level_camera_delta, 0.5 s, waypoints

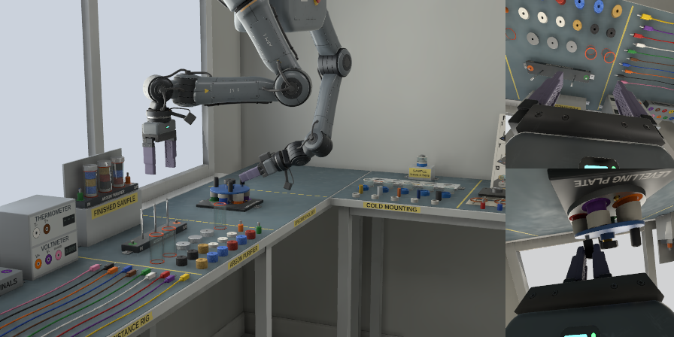R -32 570 2758, -88 42 23, -25 0 -97, 16. L -251 416 2158, 0 100 0, -42 0 -91, 94. Base. Camera 662, 0 19 98, 100 1 0

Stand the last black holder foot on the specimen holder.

R500507500500500499511 L500500500 B500500500
